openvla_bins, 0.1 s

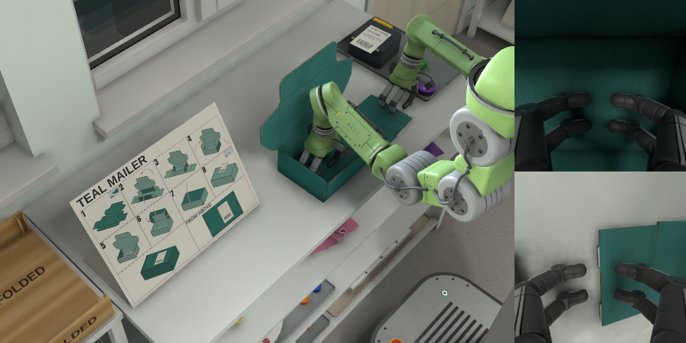R 400 -183 1951, -17 78 61, -66 37 -65, 32, tips 19 -23 130, 18 24 131, -18 25 131, -18 -24 130. L 170 -10 1813, 0 64 77, -70 54 -46, 20, tips 18 18 127, 18 -18 127, -18 -18 127, -18 18 127. Base. Camera 1370, 0 -65 -76

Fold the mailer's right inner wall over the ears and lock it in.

128 128 128 128 128 128 66 128 128 128 128 128 128 128 128 128 128 128 128 128 128 128 128 128 128 62 128 128 128 128 128 128 128 128 128 128 128 128 128 128 128
